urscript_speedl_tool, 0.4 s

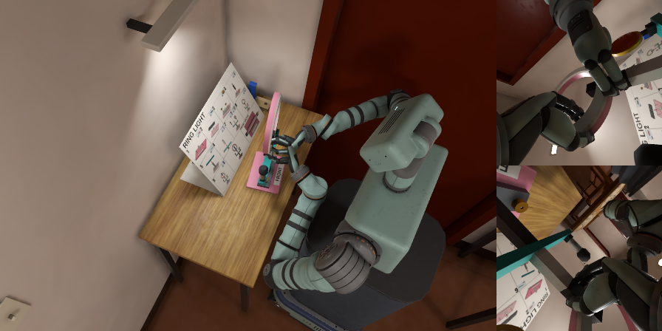R 92 1135 734, -98 0 22, -22 1 -98, 18, tips 12 24 104, 20 54 105, 5 55 105. L 73 1070 666, -96 3 26, -19 61 -77, 20, tips 13 -21 104, 20 -53 105, 6 -54 105. Base. Camera 1364, 1 87 49, 100 -1 0

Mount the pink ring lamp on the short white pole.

speedl(in_tool([-0.001, 0.001, 0.001, 0.00, 0.00, 0.00]), a=5) # right
rq_move(177) # right
set_thumb([0.000, -0.021, 0.003]) # right
set_index([0.000, 0.017, 0.002]) # right
set_middle([0.000, 0.015, 0.002]) # right
speedl(in_tool([0.000, 0.001, 0.000, 0.00, 0.00, 0.00]), a=5) # left
rq_move(170) # left
set_thumb([-0.003, 0.021, 0.003]) # left
set_index([0.001, -0.017, 0.002]) # left
set_middle([0.000, -0.016, 0.002]) # left
set_base([0.000, 0.000, 0.000])
